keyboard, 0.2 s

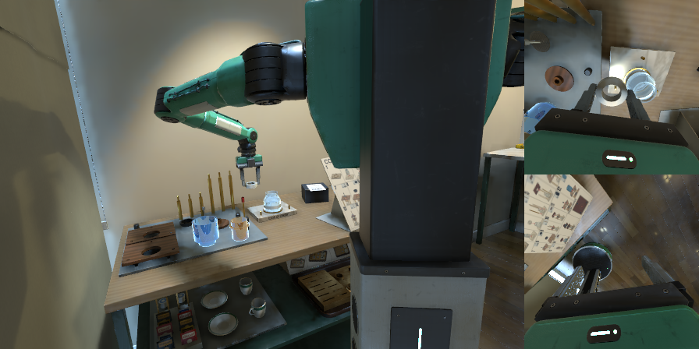R 691 -10 962, 0 100 0, 99 0 -16, 110. L -73 300 1177, 0 100 -1, 96 0 27, 57. Base. Camera 461, -2 22 98, 100 7 0

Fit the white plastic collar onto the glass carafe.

L> d43 f4 w4 q3 x10
